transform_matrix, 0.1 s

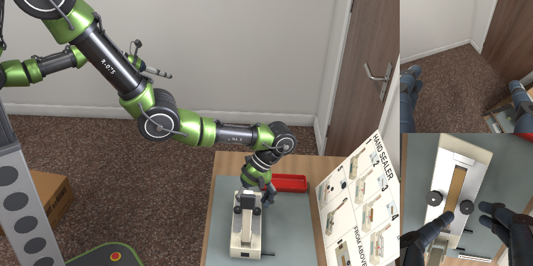R 483 -400 109, 4 -5 -100, 96 -28 5, 36, tips 0 -27 145, 12 26 147, -12 26 147. L 470 205 301, 78 26 -57, 31 -95 0, 126, tips 0 75 145, 12 -74 147, -12 -74 147. Base. Camera -88 -1039 1010, 41 69 -60, 84 -54 -3
right matrix: 0.283 0.958 0.043 0.483 0.959 -0.281 -0.047 -0.400 -0.033 0.054 -0.998 0.109; gripper: 0.036; thumb: 0.000 -0.027 0.145; index: 0.012 0.026 0.147; middle: -0.012 0.026 0.147
left matrix: 0.547 0.313 0.777 0.470 0.178 -0.950 0.257 0.205 0.818 -0.002 -0.575 0.301; gripper: 0.126; thumb: 0.000 0.075 0.145; index: 0.012 -0.074 0.147; middle: -0.012 -0.074 0.147
base: 0.000 0.000 0.000

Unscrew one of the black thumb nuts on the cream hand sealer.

right matrix: 0.120 0.993 0.003 0.486 0.993 -0.120 -0.003 -0.403 -0.003 0.003 -1.000 0.106; index: 0.012 0.026 0.146; middle: -0.012 0.026 0.146
left matrix: 0.545 0.313 0.778 0.470 0.178 -0.950 0.257 0.205 0.819 -0.001 -0.574 0.301
base: 0.000 0.000 0.001
